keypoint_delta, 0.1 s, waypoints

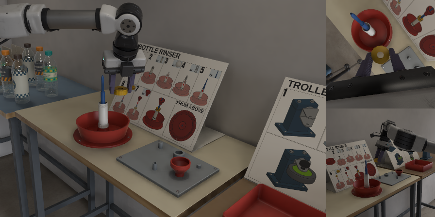R -109 296 903, -13 93 35, 94 0 35, 41. Base. Camera 1287, 2 36 93, 100 -5 0

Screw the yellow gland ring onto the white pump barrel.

R470450555496500483464500497 B500500500
